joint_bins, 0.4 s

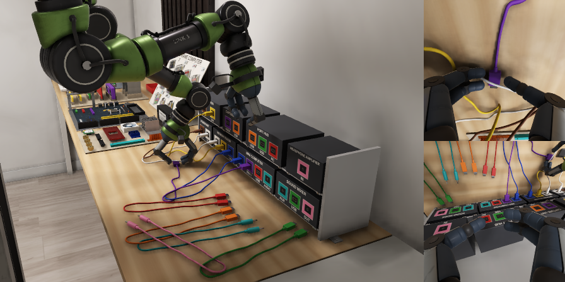R joints -11 1 104 -27 -98 -82, 503 -159 1016, 19 25 -95, -5 97 25, 27, tips 0 -22 129, 12 22 131, -12 22 131. L joints -13 18 40 -2 -98 2, 430 154 789, 1 5 -100, -98 21 0, 29, tips 0 24 130, 12 -22 131, -12 -23 130. Torso joints 827. Base. Camera 56 -936 1305, 39 85 -36, 91 -42 0

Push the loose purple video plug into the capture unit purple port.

128 128 128 128 128 128 56 128 128 128 128 128 128 128 128 128 128 137 106 128 141 128 59 128 128 128 128 128 128 128 128 128 128 128 128 128
